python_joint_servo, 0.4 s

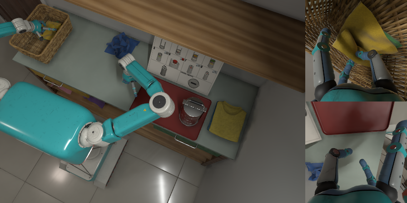R joints 100 71 -89 117 104 -79 -65, 414 -245 149, 1 -1 -100, -64 77 -1, 29, tips 0 -21 123, 96 0 109, 0 21 123, -96 0 109. L joints 73 88 -86 99 -110 36 -129, 566 473 79, 62 0 -79, -78 -14 -61, 0, tips 0 7 121, 76 0 122, 0 -3 120, -76 0 122. Torso joints 379. Base. Camera -44 -583 1330, 31 14 -94, 40 -92 0
right.servo_j([1.751, 1.232, -1.555, 2.040, 1.816, -1.375, -1.142])
right.gripper.move(0.029)
right.move_thumb(0.000, -0.021, 0.123)
right.move_index(0.096, 0.000, 0.109)
right.move_middle(0.000, 0.021, 0.123)
right.move_ring(-0.096, 0.000, 0.109)
left.servo_j([1.269, 1.534, -1.502, 1.732, -1.925, 0.626, -2.254])
left.gripper.move(0.000)
left.move_thumb(0.000, 0.007, 0.121)
left.move_index(0.076, 0.000, 0.122)
left.move_middle(0.000, -0.003, 0.120)
left.move_ring(-0.076, 0.000, 0.122)
torso.move(0.379)
base.move(0.000, 0.000, 0.000)

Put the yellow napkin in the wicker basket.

right.move_middle(0.000, 0.022, 0.123)
left.servo_j([1.215, 1.539, -1.501, 1.766, -2.040, 0.577, -2.154])
left.move_thumb(0.000, -0.013, 0.105)
left.move_middle(0.000, 0.024, 0.093)
